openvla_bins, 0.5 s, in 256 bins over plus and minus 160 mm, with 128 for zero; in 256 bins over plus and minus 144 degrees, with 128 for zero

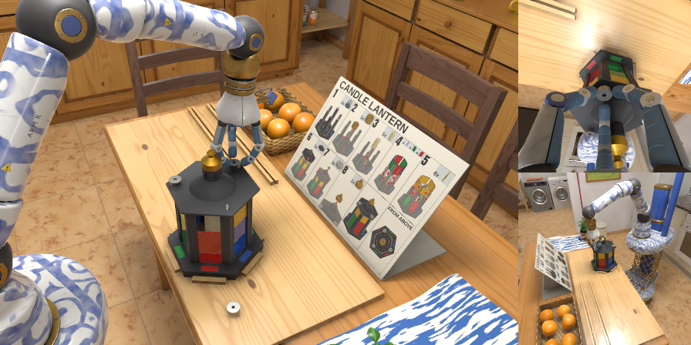R -51 -32 935, -9 84 53, 22 54 -81, 27, tips 0 -21 147, 19 11 146, -18 11 146. Base. Camera 763, 3 -79 -61

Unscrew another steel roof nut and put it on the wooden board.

128 128 128 125 159 148 48 128 128 128 128 128 128 128 128 128 128 128 128
